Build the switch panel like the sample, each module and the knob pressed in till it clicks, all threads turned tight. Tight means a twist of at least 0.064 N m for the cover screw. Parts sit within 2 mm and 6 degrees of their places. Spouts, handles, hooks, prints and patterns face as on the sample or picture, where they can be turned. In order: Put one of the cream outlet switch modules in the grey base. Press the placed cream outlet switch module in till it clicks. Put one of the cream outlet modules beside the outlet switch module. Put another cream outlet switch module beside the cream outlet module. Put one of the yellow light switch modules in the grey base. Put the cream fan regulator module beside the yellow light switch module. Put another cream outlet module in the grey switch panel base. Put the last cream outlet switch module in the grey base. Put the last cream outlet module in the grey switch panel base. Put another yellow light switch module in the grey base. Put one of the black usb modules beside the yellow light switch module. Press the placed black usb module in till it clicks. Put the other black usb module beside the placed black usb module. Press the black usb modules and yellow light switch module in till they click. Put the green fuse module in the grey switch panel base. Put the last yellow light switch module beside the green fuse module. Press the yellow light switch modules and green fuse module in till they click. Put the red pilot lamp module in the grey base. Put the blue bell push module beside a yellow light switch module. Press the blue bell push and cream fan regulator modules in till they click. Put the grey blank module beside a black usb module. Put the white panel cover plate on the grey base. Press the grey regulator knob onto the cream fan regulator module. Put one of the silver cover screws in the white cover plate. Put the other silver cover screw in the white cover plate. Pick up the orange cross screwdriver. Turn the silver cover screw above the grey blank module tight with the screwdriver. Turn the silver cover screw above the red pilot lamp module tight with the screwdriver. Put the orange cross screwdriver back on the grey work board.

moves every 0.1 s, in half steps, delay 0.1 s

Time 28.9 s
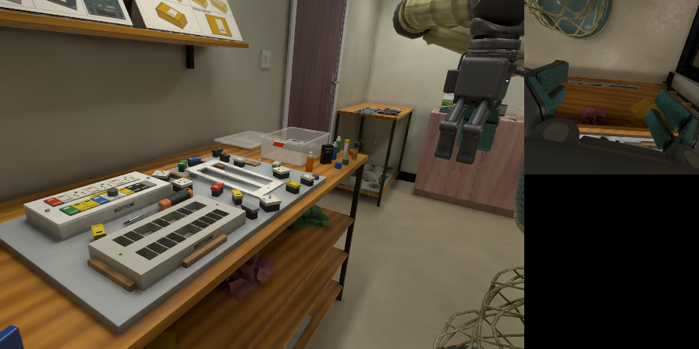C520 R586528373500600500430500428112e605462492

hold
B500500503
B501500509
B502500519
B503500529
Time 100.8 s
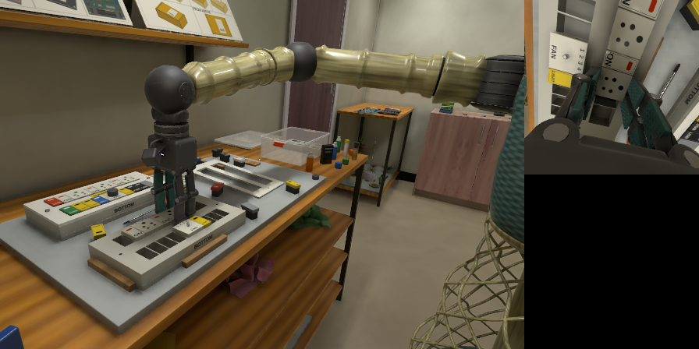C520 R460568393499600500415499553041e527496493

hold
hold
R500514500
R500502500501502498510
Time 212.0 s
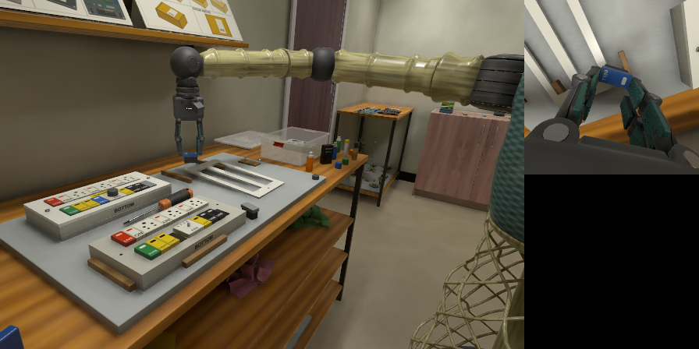C520 R451557463500600501403500475041e551496532

R520498391498526499500e470502464
R520498391497526501500
R522500393500526500500
R522500393500526500500
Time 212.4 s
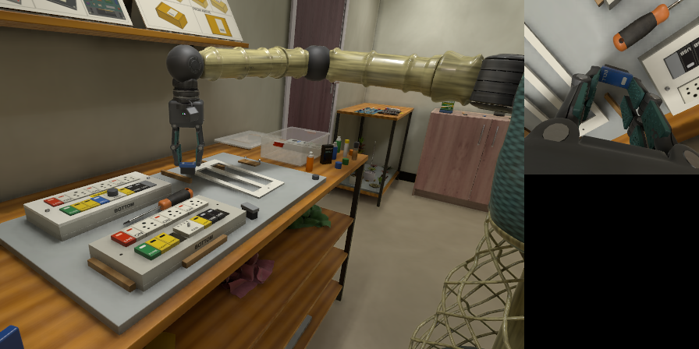C520 R455557443500600500400500493041e545496525

R520498391500526500500
R520498391500524500500e466498446
R520498391497526501500e463504441
R520500391497526501500e467502442
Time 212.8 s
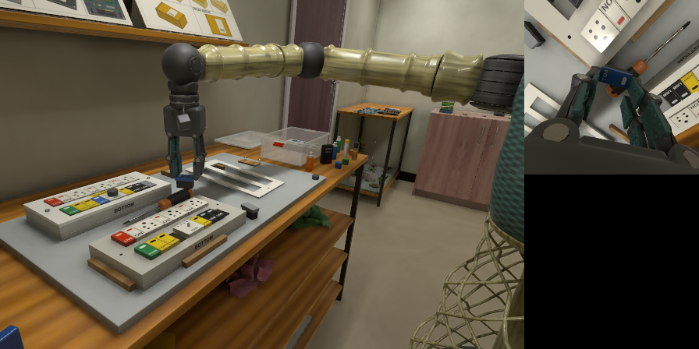C520 R460557419500600501401500512041e537494514

R520498393500526500500e464498433
R520500393500526500500
R520500393500526500500
R520500399500526500500
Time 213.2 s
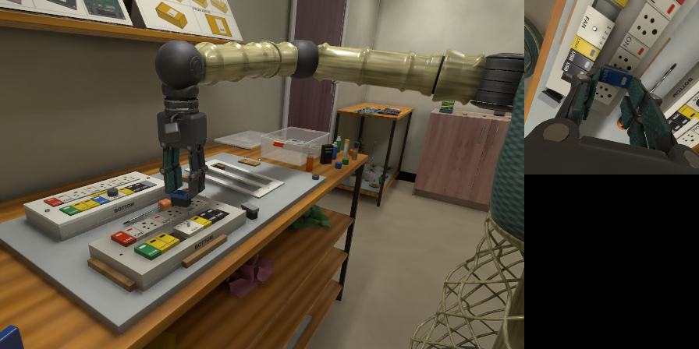C520 R464557395500600500405500532041e529494499

R516506415499526502500
R512516432499524502500
R509516456498520499500
R505512474498514499500
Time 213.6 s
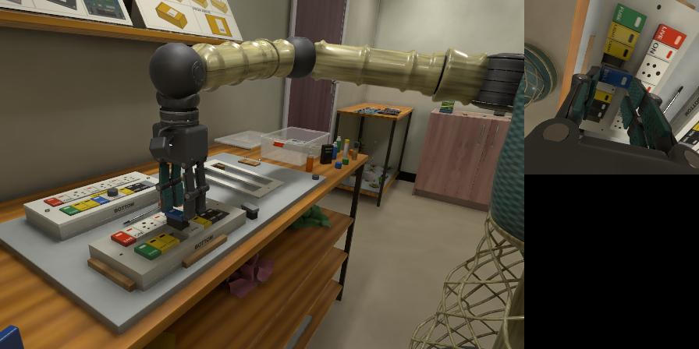C520 R468560378500600500413500549041e524493485

R502504488e498508493
R501500496499502502500e499506497
Re499506502
hold
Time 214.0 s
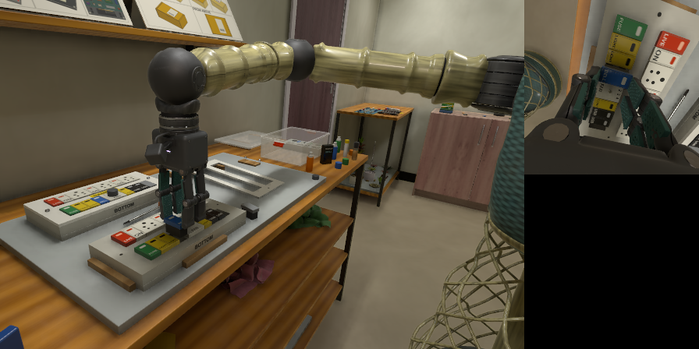C520 R468561376500600500416500554041e523495483

hold
hold
hold
R500502500
R500508500
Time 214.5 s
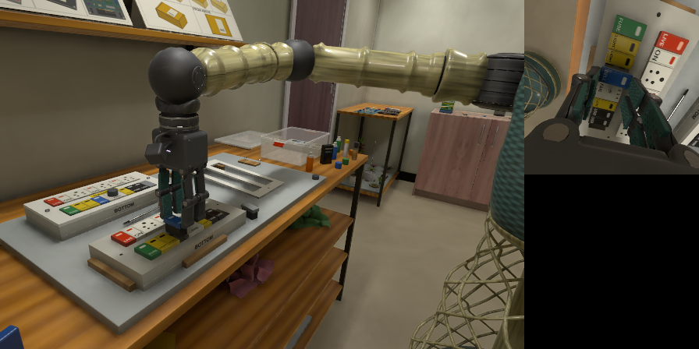C520 R468561376500600500416500553041e523495483

R500512500
R500514500
R500516500
R500518500
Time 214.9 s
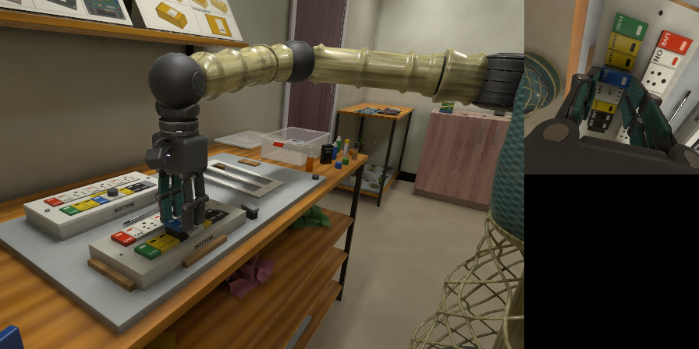C520 R468563376500600500416500553041e523496483

R500512500
hold
hold
R500512500
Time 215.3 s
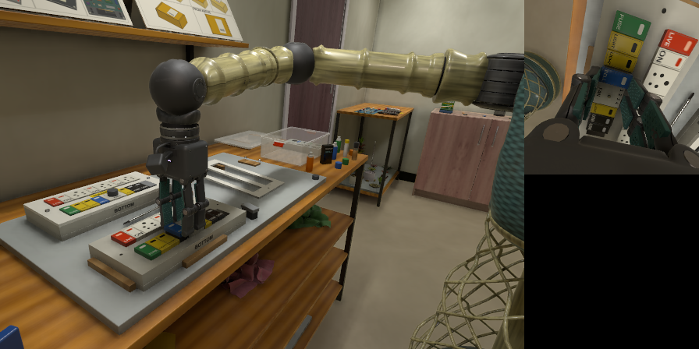C520 R468565376499600499416500553041e523497483

R500518500
hold
hold
R500500500
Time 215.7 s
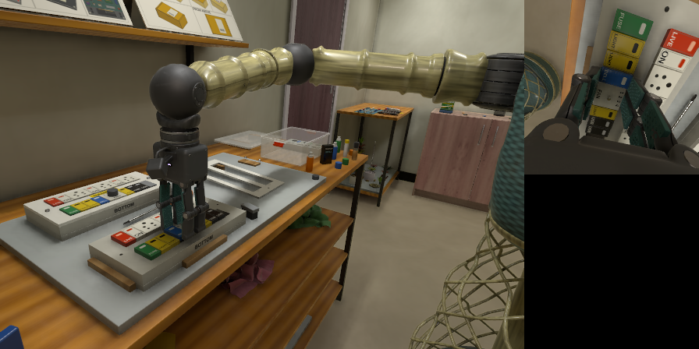C520 R468567376500600499416500553041e523497483

R500496500503500499510
R500496500503500499507
R501496498500500500500
hold
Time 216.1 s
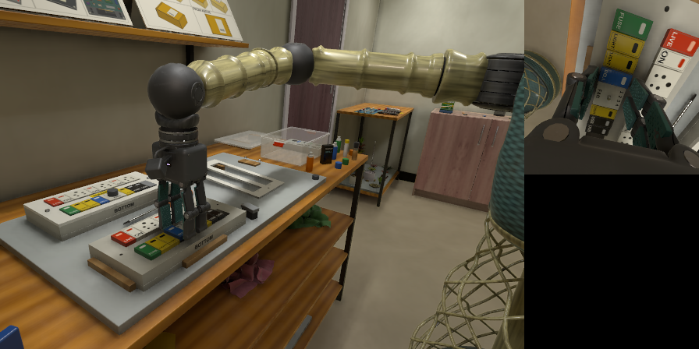C520 R468566376500600500415500553048e523497482

R500496500
R500484500
R500474500
R501480498
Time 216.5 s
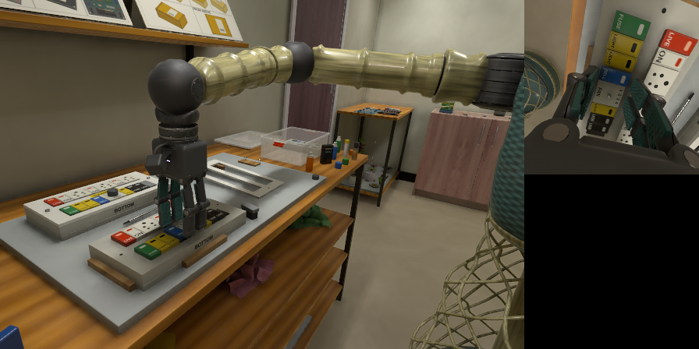C520 R468564376500600500415500553048e523496483

R501494496
hold
hold
R500498500
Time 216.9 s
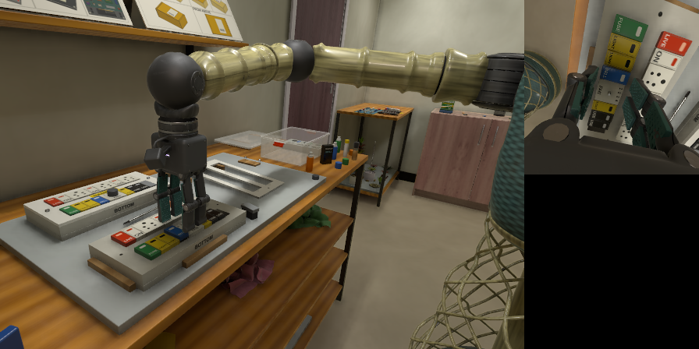C520 R468562375500600500415500553048e523495482

hold
R501500498500500500466
hold
R500502500
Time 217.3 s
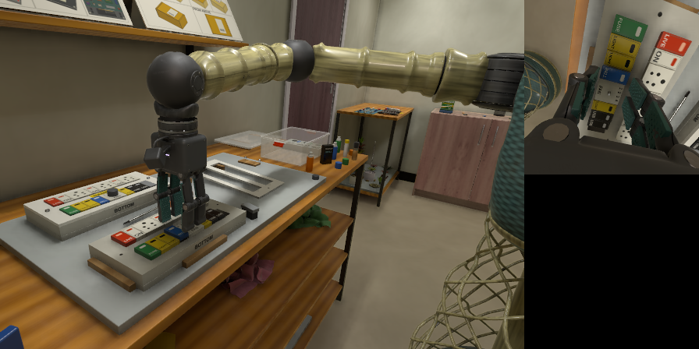C520 R468562375500600500415500553038e523495482

R500510500
R500518500
R501522498
R501522498
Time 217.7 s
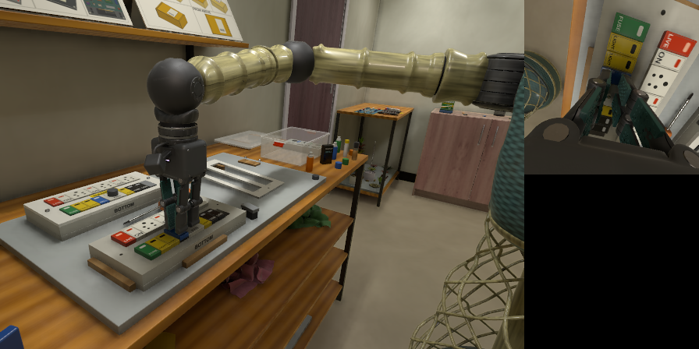C520 R468565375500600500416500554014e523496482

R503526499
R502536501
R500536500
hold
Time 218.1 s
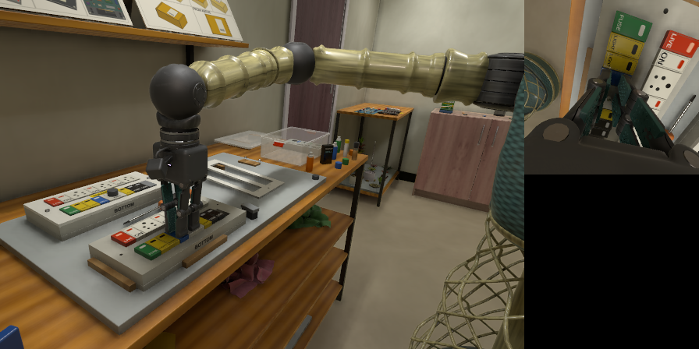C520 R468567375499600499416500554014e523497483

hold
R500512500e500510500
R500496500e499504502
R500484500
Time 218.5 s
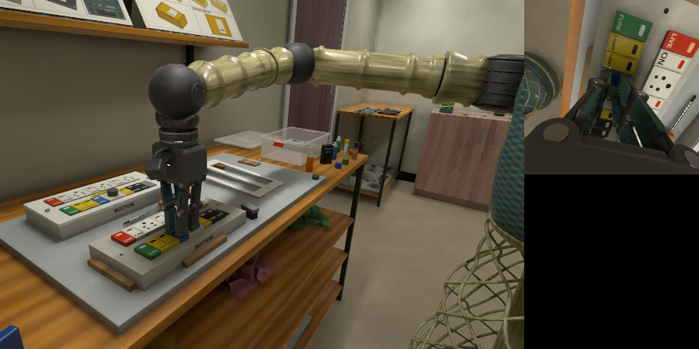C520 R468567375500600500416500554014e523497482

R502474501500500500538
R509480505500502500500
R514488515500504500500
R525496532500506500500
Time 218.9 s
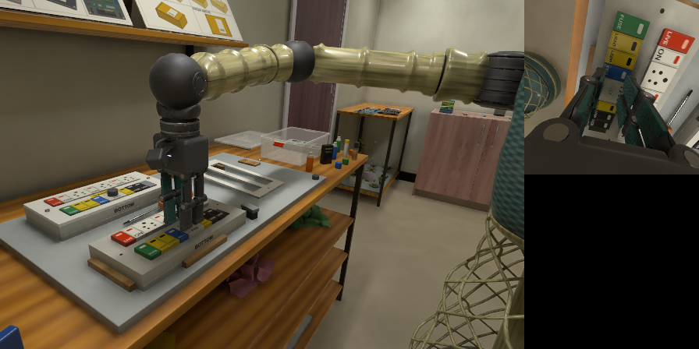C520 R469563376500600500416500554040e523496483

R540498545500508500500
R553498560500510500500
R560498571500510500500e535504584
R563500576501510498500
